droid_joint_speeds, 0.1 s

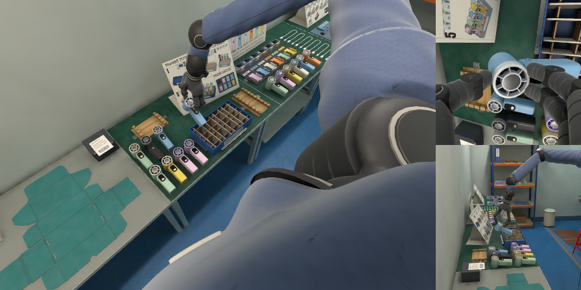R joints 100 59 -126 108 -48 -14 -49, 755 -419 1006, 29 5 -96, -95 -6 -29, 42, tips 0 -31 176, 15 33 177, -15 33 178. Torso joints 915. Base. Camera 112 -55 1719, 42 -35 -83, -64 -77 0

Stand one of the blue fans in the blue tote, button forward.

[-0.10, 0.61, -0.03, 0.31, 0.71, -0.51, -0.62, 0.83, 0.000, 0.000, 0.000, 0.000, 0.000, 0.000, 0.000, 0.000, 0.000, 0.015, 0.000, 0.000, 0.00]
